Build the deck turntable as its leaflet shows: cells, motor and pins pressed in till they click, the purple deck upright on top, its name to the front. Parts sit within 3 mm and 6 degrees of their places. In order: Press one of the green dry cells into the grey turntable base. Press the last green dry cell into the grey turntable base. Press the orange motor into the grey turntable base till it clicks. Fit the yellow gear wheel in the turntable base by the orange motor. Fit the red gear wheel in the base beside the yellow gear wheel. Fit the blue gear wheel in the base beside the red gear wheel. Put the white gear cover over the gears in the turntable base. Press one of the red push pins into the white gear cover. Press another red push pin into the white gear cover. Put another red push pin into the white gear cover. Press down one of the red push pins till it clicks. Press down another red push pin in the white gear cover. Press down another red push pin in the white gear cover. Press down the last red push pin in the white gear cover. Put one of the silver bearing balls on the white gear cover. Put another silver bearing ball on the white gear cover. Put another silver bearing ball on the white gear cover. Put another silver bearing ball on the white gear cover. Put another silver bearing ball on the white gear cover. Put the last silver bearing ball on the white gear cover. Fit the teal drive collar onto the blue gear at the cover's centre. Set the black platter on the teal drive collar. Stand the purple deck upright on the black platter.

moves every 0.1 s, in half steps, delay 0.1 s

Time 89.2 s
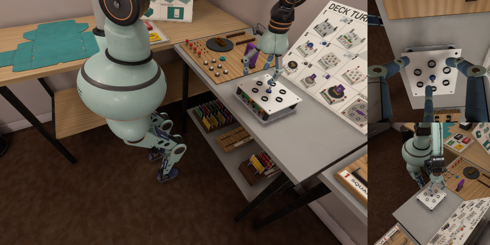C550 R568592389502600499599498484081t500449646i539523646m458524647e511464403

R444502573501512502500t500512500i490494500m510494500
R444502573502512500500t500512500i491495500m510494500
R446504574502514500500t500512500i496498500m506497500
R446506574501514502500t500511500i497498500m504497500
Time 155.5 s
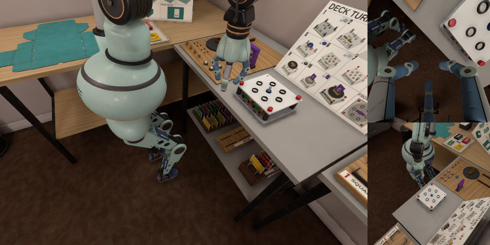C550 R532587367500600500562500421049t500467646i528517646m472516646e492454398

R466504471500534502500
R466506469498534501500
R470510472498530501500
R476510480500522500500
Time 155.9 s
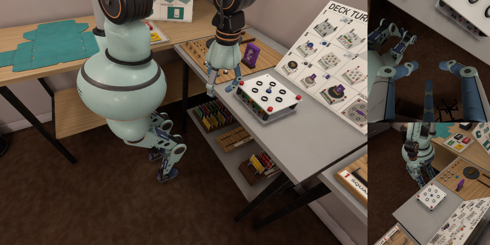C550 R524588360500600500539500408049t500467646i528517646m472516646e490453396

R485510486500516500500
R493506494
hold
hold
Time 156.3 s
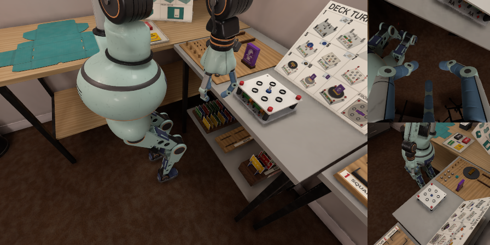C550 R522590358500600500530500405049t500467646i528517646m472516646e491454394

hold
B498499504
B495498513
B490496523
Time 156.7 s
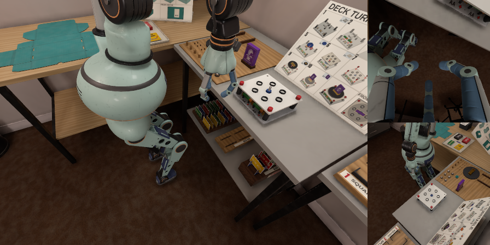C550 R522590358500600499532499405049t500467646i528517646m472516646e490454394

B485493534
B482491543
B478489552
B475488559
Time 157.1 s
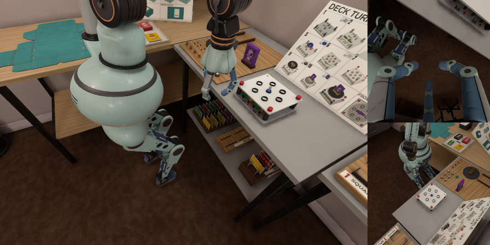C550 R522590359500600499542499409049t500467646i528517646m472516646e488454391

B472486566
B471485571
B469484574
B468483577
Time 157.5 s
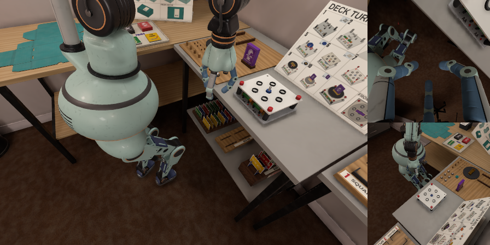C550 R523590361500600499560499420049t500467646i528517646m472516646e483454386

B468483577
B468483577
B469484575
B470484572
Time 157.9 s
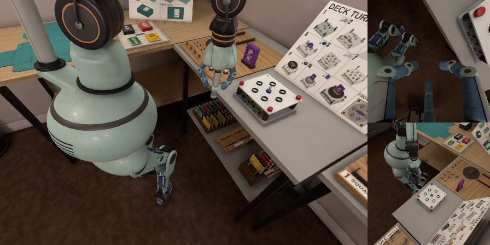C550 R524590363500600499577499436049t500467646i528517646m472516646e479454377

B472485568
B475487561
B478489554
B481491546
